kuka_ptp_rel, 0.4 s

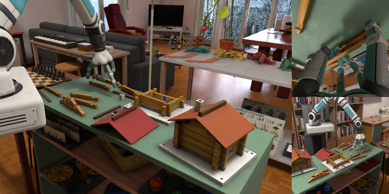R joints -42 40 95 -7 34 26, 529 401 70, 18 7 -98, 91 36 19, 9, tips 0 -12 145, 93 -30 143, 6 11 145, -7 11 145, -93 -31 143. Torso joints 722. Base. Camera 87 -694 470, 49 78 -39, 85 -52 3

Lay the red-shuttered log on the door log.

PTP_REL {A1 9.49, A2 -1.78, A3 -0.05, A4 4.11, A5 3.39, A6 -12.42}
GRIP(0.0)
SET_index({index_x -1.1, index_y 0.6, index_z 0.2})
SET_ring({ring_x -0.9, ring_y -0.1, ring_z 0.1})
SET_little({little_x 2.6, little_y 1.2, little_z 1.3})
